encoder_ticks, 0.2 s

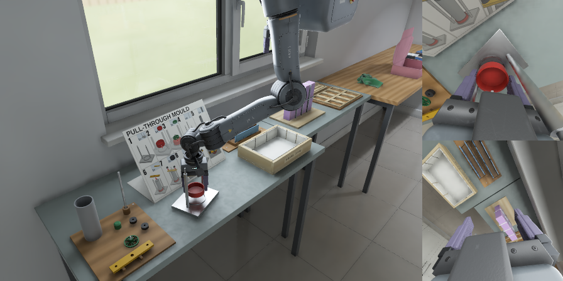R joints 87 54 -102 141 -83 -12 116, 289 -224 406, 0 0 -100, 86 -50 0, 94. L joints -16 -4 48 85 -28 -69 -66, 190 476 60, 0 0 -100, -70 -71 0, 68. Torso joints 716. Base. Camera -437 1136 799, 55 -66 -51, -78 -63 -2
3041,2666,893,3653,1109,1914,3372,94,1862,2006,2596,3010,1729,1266,1299,68,716,0,0,2048

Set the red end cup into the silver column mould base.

3042,2666,893,3653,1109,1914,3372,94,1863,2009,2593,3002,1733,1272,1298,62,716,0,0,2048
